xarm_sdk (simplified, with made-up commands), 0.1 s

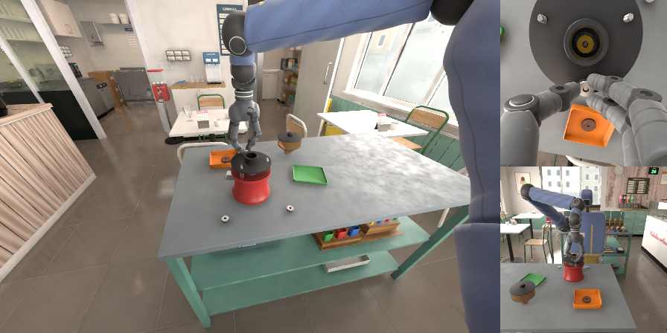R 724 -65 1028, 0 0 -100, -27 96 0, 7, tips 0 -16 176, 15 14 177, -15 15 177. Camera 143 -15 1335, 82 -10 -57, -12 -99 0
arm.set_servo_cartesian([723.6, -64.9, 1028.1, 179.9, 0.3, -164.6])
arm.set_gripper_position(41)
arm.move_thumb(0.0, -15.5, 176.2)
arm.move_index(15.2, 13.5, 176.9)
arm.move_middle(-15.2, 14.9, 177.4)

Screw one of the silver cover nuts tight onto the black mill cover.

arm.set_servo_cartesian([721.7, -65.7, 1024.7, 180.3, 0.2, -188.1])
arm.set_gripper_position(0)
arm.move_thumb(0.0, -11.6, 175.0)
arm.move_index(15.2, 11.9, 176.5)
arm.move_middle(-15.2, 11.5, 176.5)
